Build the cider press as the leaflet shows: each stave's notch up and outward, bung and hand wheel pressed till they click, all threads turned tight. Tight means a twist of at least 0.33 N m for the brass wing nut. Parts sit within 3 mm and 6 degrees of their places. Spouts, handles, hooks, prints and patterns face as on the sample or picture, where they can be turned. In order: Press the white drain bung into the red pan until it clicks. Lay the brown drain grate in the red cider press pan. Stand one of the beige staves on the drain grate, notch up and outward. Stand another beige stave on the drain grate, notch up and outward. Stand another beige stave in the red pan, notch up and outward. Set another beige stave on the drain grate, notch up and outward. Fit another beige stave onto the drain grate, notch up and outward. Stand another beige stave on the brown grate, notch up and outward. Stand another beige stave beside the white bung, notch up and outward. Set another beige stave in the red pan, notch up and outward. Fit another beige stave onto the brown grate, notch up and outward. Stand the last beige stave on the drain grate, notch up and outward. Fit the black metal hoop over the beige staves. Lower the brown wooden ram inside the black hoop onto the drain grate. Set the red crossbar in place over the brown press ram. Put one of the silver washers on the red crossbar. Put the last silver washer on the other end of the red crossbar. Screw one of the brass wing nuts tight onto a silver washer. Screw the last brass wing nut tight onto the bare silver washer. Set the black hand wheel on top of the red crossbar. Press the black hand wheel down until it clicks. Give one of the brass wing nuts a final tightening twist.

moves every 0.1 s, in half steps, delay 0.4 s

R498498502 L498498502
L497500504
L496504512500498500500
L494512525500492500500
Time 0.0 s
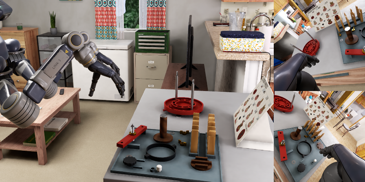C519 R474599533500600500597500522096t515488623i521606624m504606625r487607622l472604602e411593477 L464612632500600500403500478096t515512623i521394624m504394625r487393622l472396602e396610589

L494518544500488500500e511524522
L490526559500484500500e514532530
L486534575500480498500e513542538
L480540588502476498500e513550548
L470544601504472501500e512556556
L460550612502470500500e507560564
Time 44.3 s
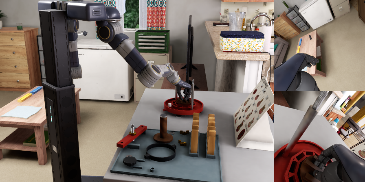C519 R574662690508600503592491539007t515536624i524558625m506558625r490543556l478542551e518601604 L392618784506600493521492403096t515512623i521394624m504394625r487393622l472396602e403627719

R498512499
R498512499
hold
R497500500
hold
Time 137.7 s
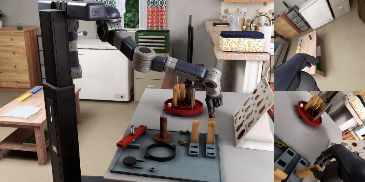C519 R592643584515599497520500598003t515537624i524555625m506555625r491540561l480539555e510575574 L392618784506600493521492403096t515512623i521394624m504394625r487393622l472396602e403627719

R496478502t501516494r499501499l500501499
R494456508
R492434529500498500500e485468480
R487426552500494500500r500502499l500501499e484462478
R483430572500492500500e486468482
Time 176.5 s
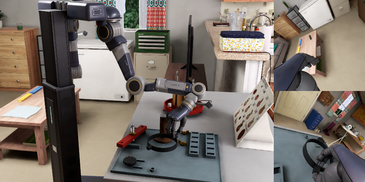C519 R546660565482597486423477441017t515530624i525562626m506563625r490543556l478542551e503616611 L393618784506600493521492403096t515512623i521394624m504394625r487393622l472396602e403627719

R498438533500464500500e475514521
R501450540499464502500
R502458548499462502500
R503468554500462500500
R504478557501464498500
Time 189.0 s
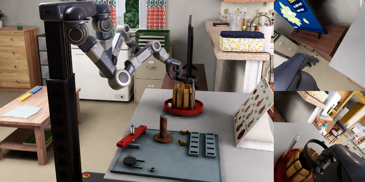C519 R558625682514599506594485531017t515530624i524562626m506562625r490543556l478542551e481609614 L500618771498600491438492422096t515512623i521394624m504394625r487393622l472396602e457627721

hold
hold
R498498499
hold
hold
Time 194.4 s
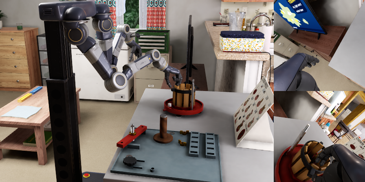C519 R558638684515599505593485535029t515525624i524569625m507569625r490541566l478539559e477613614 L500618771498600491438492422096t515512623i521394624m504394625r487393622l472396602e457627721

R489454459501498502500
R484456432499496504500t500498500i500502500m500502500
R478468411497494505500
R475480401497492505500t500498500m500502500e469514453
R475492399499492504500e463516454
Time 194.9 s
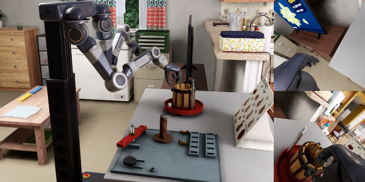C519 R557634682515599505593484535029t515525624i524569625m507569625r490541566l478539559e477612613 L501618771498600491438491422096t515512623i521394624m504394625r487393622l472396602e457627721

R475500401499494504500t500498500i500502500m500502500
R475504401497494505500
R477504400497494505500t501498500i500502500m500502500
R475504399497494505500
R475504399497492505500t500498500i500502500
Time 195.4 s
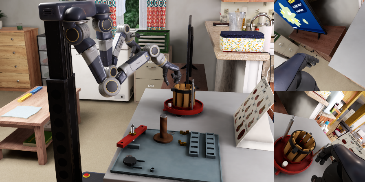C519 R551627656510599505591489540034t514522624i524571625m507572625r490541566l478539559e470616602 L500618771498600491437492422096t515512623i521394624m504394625r487393622l472396602e457627721

R477504400497492505500m500501500
R475506401497494505500t500498500i500502500m500502500
R475508401497494505500
R475510401497494505500t500498500i500502500m500502500
R476514403497494505500e483496476
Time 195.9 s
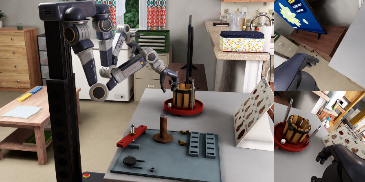C519 R545628629506600503588493546039t515520624i524574625m507574625r490541566l478539559e458620596 L500618771498600491438492422096t515512623i521394624m504394625r487393622l472396602e457627721

R476522405497494505500t500498500m500501500e483496476
R479534415497494503500
R483542428499494502500
R489542458
R495534483
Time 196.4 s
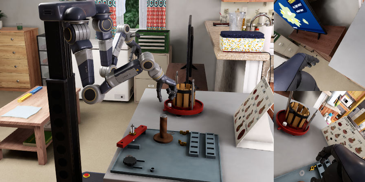C519 R538631602502600501586498551044t515517624i524576625m507577625r490541566l478539559e452620591 L500618771498600491438492422096t515512623i521394624m504394625r487393622l472396602e457627721

R497518497498500501500
hold
R498500501
hold
R498500501
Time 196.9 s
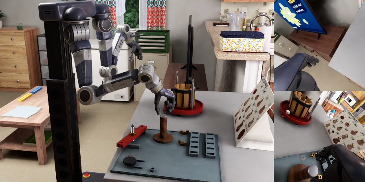C519 R536642589500600501584499554045t515516624i524577625m507577625r490541566l478539559e448621590 L500618770498600491438492422096t515512623i521394624m504394625r487393622l472396602e457627721

R499512502
R501524504
R501528502
R498526501t500504500i500496500m500496500
R496518501t500505500i500495500m500495500
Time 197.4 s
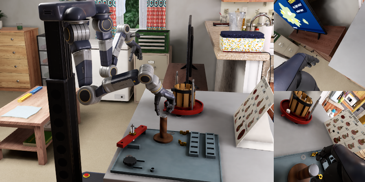C519 R535642589500600500584500554045t515516624i524577625m507577625r490541566l478539559e448621590 L500618771498600491438492422096t515512623i521394624m504394625r487393622l472396602e457627721

R498510501t500505500
Rt500504500i500496500m500495500
Rt500504500i500496500m500495500
Ri500496500m500495500
Rt500498500i500496500m500495500
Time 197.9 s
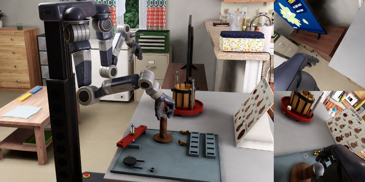C519 R536649590500600500584500554038t515520624i524573625m507573625r490541566l478539559e446622592 L500618771498600491438492422096t515512623i521394624m504394625r487393622l472396602e457627721

Rt500498500i499496500m499500500
Rt500504500i499499500m499499500
Rt501515497i499497499m500496498r500500498l501500498
Rt502521495i499493498m500491497r500500497
R498490499t501513497i499494498m500494498l501500497
R498474501t501513497i499492498m500493497r500500497
R498462501t501514497i499491498m500492497r500500497l500500498
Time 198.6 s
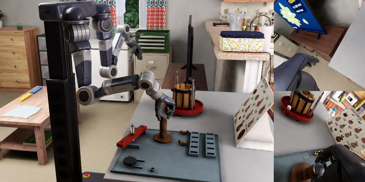C519 R536649590500600500584500554032t515521624i524567625m506567625r490541566l478539559e446622592 L500618771498600491438492422096t515512623i521394624m504394625r487393622l472396602e457627721

R498460501r500500497l500500498
R498470501t501517496m499491497r500500497l500500498
R498484501t501520495i499490497m499490497r500500497l500501498
Rl500501498
Rt502521494i498488497m500489496r500501497l500501498
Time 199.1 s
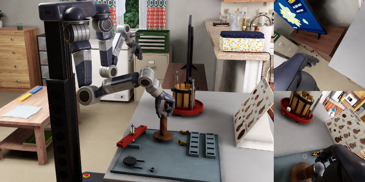C519 R536646589500600500584500554028t515524624i524567625m506567625r490540563l479539556e447622591 L500618771498600491438492422096t515512623i521394624m504394625r487393622l472396602e457627721

Ri498489497l500501498
hold
Rr499501499l500501499
R499500502
hold
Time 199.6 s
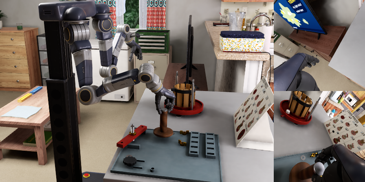C519 R536641589500600500584500554027t515524624i524566625m506566625r490541558l479540553e448621590 L500618771498600491438492422096t515512623i521394624m504394625r487393622l472396602e457627721

Rr500502499
hold
hold
R499478504
R501458512
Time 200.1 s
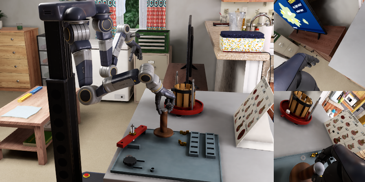C519 R536641590500600500584500554027t515524624i524566625m506566625r490542556l478542551e448621590 L500618771498600491438492422096t515512623i521394624m504394625r487393622l472396602e457627721

R511442534500502500500
R520436557500504500500
R527440576
R530448587500504500500
R533456593500504500500e549478497
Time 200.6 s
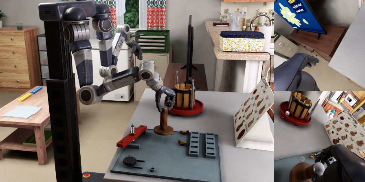C519 R536637591500600500584500554027t515524624i524566625m506566625r490543556l478542551e449620589 L500618770498600491438492422096t515512623i521394624m504394625r487393622l472396602e457627721

R533462593502504499500
R533468593502506499500
R534470594
R534470594499504498500
R534468594499506498500
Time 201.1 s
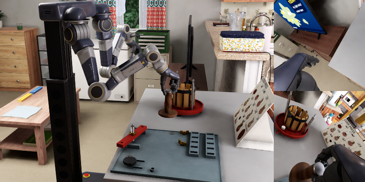C519 R544623611500600500586500551027t515524624i524566625m506566625r490543556l478542551e461616587 L500618771498600491438492422096t515512623i521394624m504394625r487393622l472396602e457627721

R534468594502506499500
R533470593502504499500
R533470593502504499500
R533468593499504498500
R534470594499506498500e553450550
